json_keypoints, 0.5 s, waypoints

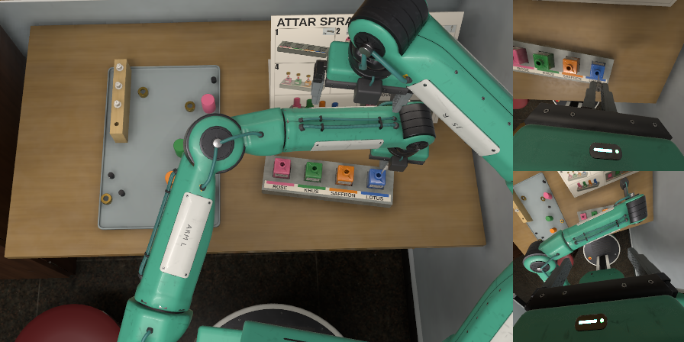R 490 -48 561, 0 1 -100, 0 -100 -1, 110. L 545 -180 154, 0 1 -100, -1 -100 -1, 11. Base. Camera 101 60 1344, 32 3 -95, 11 -99 0
{"right": {"points": [489.4, -48.7, 681.3, 489.8, 17.2, 561.8, 489.7, -112.8, 560.9]}, "left": {"points": [545.5, -181.0, 273.6, 545.0, -195.6, 153.4, 545.3, -164.6, 153.7]}, "base": [0.0, 0.0, 0.000]}

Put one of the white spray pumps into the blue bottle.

{"right": {"points": [489.5, -48.6, 681.4, 489.9, 17.2, 561.8, 489.8, -112.8, 561.0]}, "left": {"points": [545.3, -180.3, 269.6, 544.9, -193.1, 149.5, 545.2, -166.1, 149.7]}}
